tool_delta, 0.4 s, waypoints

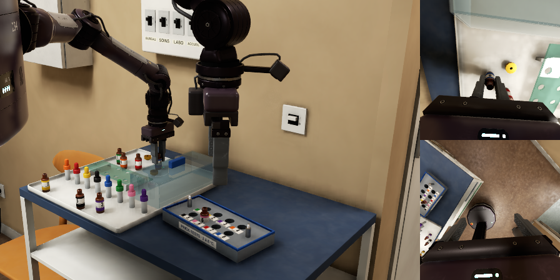R 16 265 699, 0 100 0, 5 0 -100, 110. L -163 578 1539, 0 100 -1, -63 0 -78, 22. Base. Camera 620, 1 31 95, 100 -2 0

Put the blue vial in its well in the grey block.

R500500500500500500500 L507504439500500500479 B500500500
